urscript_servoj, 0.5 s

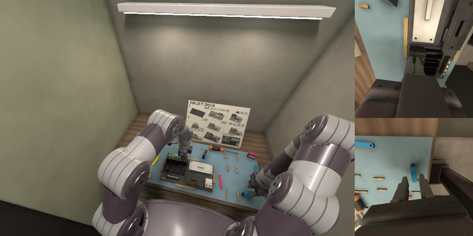R joints 29 40 5 134 0 1 -129, 305 -325 98, 0 0 -100, -99 -16 0, 30. L joints -20 28 46 76 -1 30 -77, 438 51 88, 0 1 -100, -99 14 0, 7. Torso joints 819. Base. Camera 22 13 838, 70 13 -70, 18 -98 0
servoj([0.5074, 0.6986, 0.0825, 2.3405, 0.0057, 0.0206, -2.2448]) # right
rq_move(175) # right
servoj([-0.3522, 0.4942, 0.8102, 1.3220, -0.0118, 0.5177, -1.3463]) # left
rq_move(236) # left
set_torso([0.819])
set_base([0.000, 0.000, 0.0000])

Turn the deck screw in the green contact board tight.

servoj([-0.3539, 0.4971, 0.8062, 1.3270, -0.0155, 0.5127, -1.7349]) # left
rq_move(255) # left
